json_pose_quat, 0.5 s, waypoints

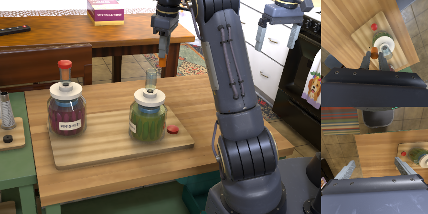R 369 -79 368, 0 0 -100, 0 100 0, 110. L 522 215 304, 1 0 -100, -77 64 -1, 22. Base. Camera -437 660 736, 78 -37 -51, -38 -92 9
{"right": {"position": [0.369, -0.079, 0.368], "rotation": [0.001, 0.000, -1.000, 0.000], "gripper": 0.110}, "left": {"position": [0.522, 0.215, 0.304], "rotation": [0.003, -0.422, 0.907, -0.003], "gripper": 0.022}, "base": [0.000, 0.000, 0.000]}

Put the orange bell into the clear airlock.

{"left": {"position": [0.496, 0.260, 0.317], "rotation": [0.001, -0.422, 0.906, -0.001], "gripper": 0.001}}
